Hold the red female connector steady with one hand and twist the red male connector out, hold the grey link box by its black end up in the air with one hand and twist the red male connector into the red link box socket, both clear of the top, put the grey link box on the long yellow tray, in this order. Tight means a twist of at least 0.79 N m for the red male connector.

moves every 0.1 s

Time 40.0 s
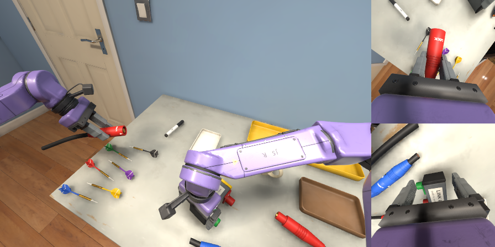C543 R506625291500600500429500571088e589552284 L432597344554584505502504400034e375557253

R494526494
R497530496
R499531497
R500530498
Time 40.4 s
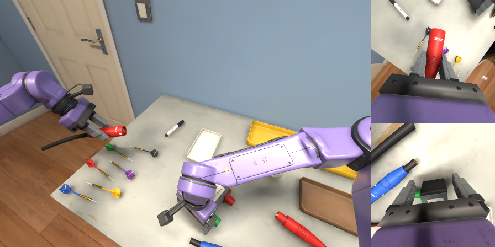C543 R505634290500600500430500571088e587555287 L433597344554584505502504400034e375557254

R500525498
R501519498
R501512498501500500500
hold
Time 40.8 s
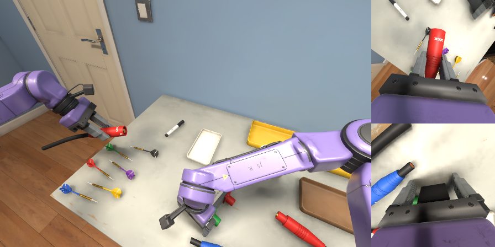C542 R505639291500600500430500571088e586558288 L433597344554584505502504400034e376557254

hold
R501501498500500500483 L500499497
hold
hold
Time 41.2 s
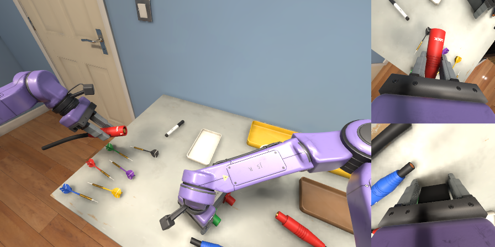C542 R505639291500600500430500571072e586559288 L433597344554584505502504400034e376557254

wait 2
R502501500
R504501501
R505501502
R506501503
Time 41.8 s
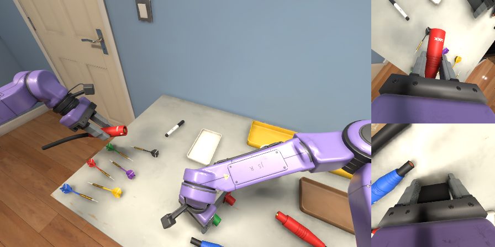C542 R506640291500600500430500571071e588559288 L433597344554584505502504400034e377557255

hold
hold
hold
R501501498500500500460
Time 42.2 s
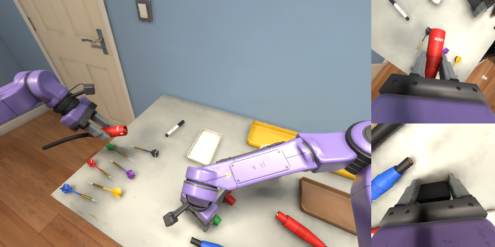C542 R507640292500600500430500571071e589559288 L434597344554584505502504400034e377557255

R501501498500500500460
R501501498500500500460
R501501498500500500490
R501501498500500500490
R501501498500500500490
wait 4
R501497497
